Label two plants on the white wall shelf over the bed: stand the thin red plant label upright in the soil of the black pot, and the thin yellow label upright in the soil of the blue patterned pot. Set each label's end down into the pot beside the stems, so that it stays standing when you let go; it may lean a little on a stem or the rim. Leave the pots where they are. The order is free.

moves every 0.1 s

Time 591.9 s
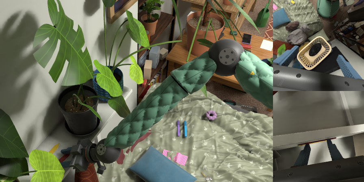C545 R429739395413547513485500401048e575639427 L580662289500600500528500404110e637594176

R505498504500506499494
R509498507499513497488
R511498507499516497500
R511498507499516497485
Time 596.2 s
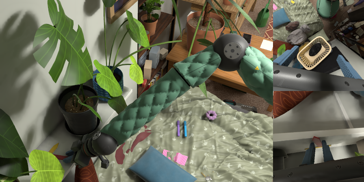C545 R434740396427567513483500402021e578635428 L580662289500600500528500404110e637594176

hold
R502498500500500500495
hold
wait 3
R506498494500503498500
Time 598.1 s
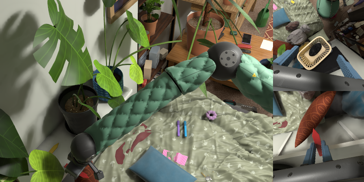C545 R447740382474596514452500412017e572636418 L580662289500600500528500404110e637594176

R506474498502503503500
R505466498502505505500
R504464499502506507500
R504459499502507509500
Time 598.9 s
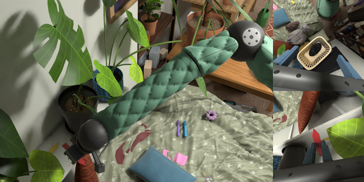C545 R449708382457586526435490425017e583618421 L580662289500600500528500404110e637594176

R502435504499524521500e506491500
R499446506495528522500e500500500
R497459507492531522500e494504496
R494476510489532522500e489506490
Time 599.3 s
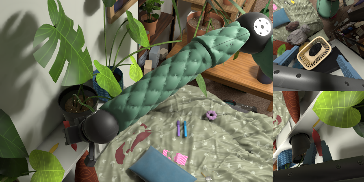C545 R449686385446574540418464455017e587615424 L581662289500600500528500404110e637595176

R493484510488532522500e487503485
R494492510487531522500e485505483
R494493510486531523500e484507483
R494495511486530523500e483510483
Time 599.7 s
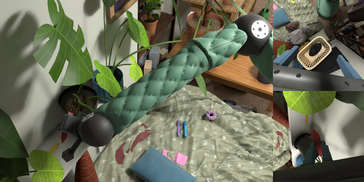C545 R445683389445565552425434502017e585615421 L580662289500600500528500404110e637595176

R495496511487530523500e481511482
R496497511488529524500e480512482
R496497512488529525500
R497497514488529526500
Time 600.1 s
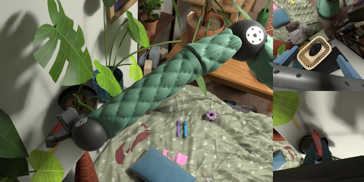C545 R442682394449557564460418541017e581617417 L580662289500600500528500404110e637594176

R497495515489529527500
R499494516491528527500
R500493518491528527500e481517483
R501492518492527528500e481518484
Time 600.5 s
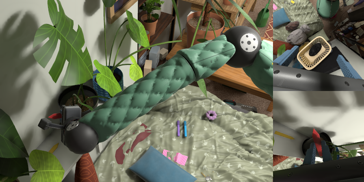C545 R441681401457549576513420559017e577619413 L580662289500600500528500404110e637594176

R501492520493528529500e480519482
R500493519495528530500
R500494518496526528500
R500497517497523527500
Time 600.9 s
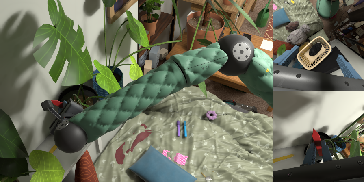C545 R440679410470541586564442550017e573624409 L580662289500600500528500404110e637594176

R501498516498521526500
R501500514499519523500
R501502513500517521500e480526482
R501505512501515519500
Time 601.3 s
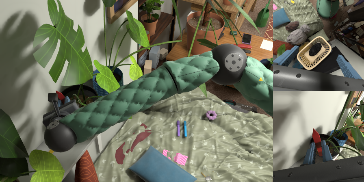C545 R439680416482534592591470529017e568629405 L580662289500600500528500404110e637594176

R501507512501513518500
R501507511502512517500
R502507509502511515500
R502504506502508511500
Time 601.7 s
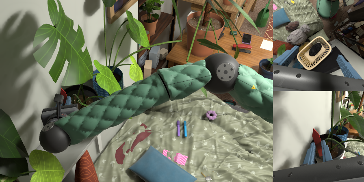C545 R439684421492529595599493511017e564635402 L580662289500600500528500404110e637594176

R502502503501505508500
hold
R503498500500501501500
R503498500
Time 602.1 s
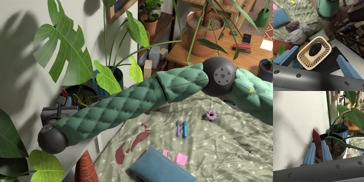C545 R439685422494528596600500506017e563636402 L580662289500600500528500404110e637594176

hold
hold
R502500501500501500500
R503503503501502501500
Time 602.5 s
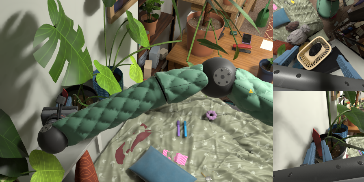C545 R439685423495528596600500505017e563637401 L580662289500600500528500404110e637594176

R504506505501504501500
R504509506500504500500
R505511506498504500500
R506512505498504500500
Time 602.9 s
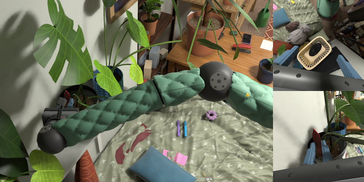C545 R440690425500529596600500500017e562640401 L580662289500600500528500404110e637594176

R507512505497504500500
R507511504496503500500
R506507503496502501500
R505504502497501500500
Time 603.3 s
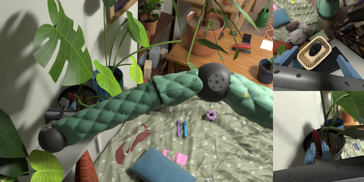C545 R441695427504533594600500496017e561643402 L580662289500600500528500404110e637594176

R504501500498501500500
hold
hold
hold
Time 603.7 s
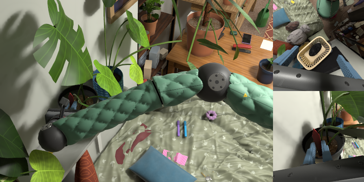C545 R442696427505535594600500495017e561643402 L580662289500600500528500404110e637594176

hold
hold
R503497500
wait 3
R502498499500500500509
R502499499
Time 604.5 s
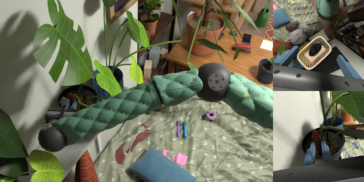C545 R442696427505535594600500495017e561643403 L580662289500600500528500404110e637594176

R503499499
R503500499
R503500500500500500509
R502500500
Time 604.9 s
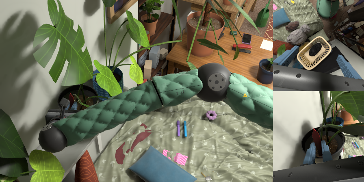C545 R442697427505535594600500495018e561643403 L580662289500600500528500404110e637594176

R502500499500500500509
R503498499 L502499499
R503497499500500500509
hold
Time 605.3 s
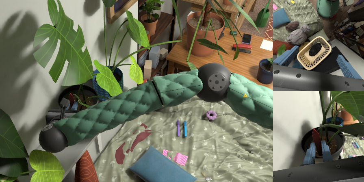C545 R442697427505535594600500495018e561643403 L580662289500600500528500404110e637594176

hold
hold
hold
R502497499
hold
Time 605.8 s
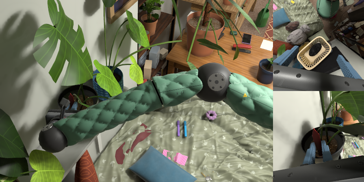C545 R442697427505535594600500495018e561643403 L580662289500600500528500404110e637594176

hold
hold
R503498499500500500510
R503497500500500500507
hold
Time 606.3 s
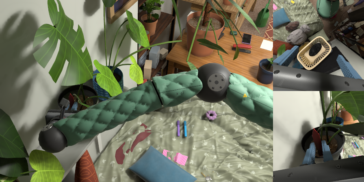C545 R442697427505535594600500495026e561643403 L580662289500600500528500404110e637594176

hold
hold
R502498499
hold
hold
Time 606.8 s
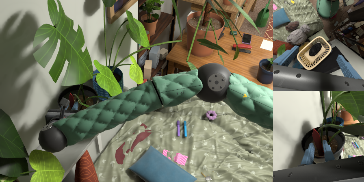C545 R442697427505535594600500495025e561643402 L580662289500600500528500404110e637594176

hold
R503496495500499500500
R502494491500497498500
R502492487500493494500
R501492484500489489500
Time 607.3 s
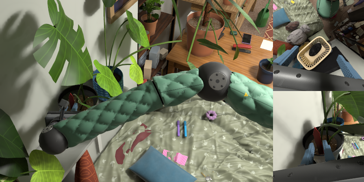C545 R442696425502535594600496500025e562641402 L580662289500600500528500404110e637594176

R501493482499485483500
R501495482500483479500
R501498483501480474500
R502502483502478471500
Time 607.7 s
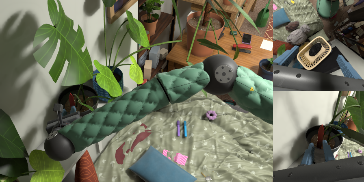C545 R441695417489536593592467523025e564635403 L580662289500600500528500404110e637594176

R502505485503477470500e500500498
R503508487504476470500e500501501
R503509489505475470500e500500501
R504509491506476471500e501500502
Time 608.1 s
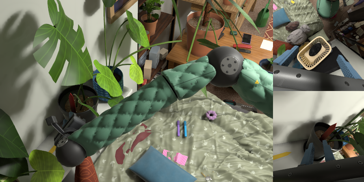C545 R441699412474539588556432547025e568630407 L580662289500600500528500404110e637594176

R505510491507475472500
R506510491508475473500
R506509492509474474500
R506510493510474474500
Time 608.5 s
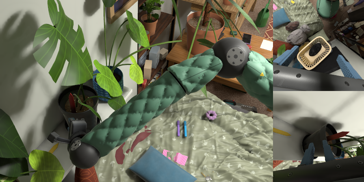C545 R443704409459542581507413549025e572626412 L580662289500600500528500404110e637594176

R506511494512474474500
R505511493513474475500e502508511
R505510493513473476500e502514518
R505511494514473477500e502510513
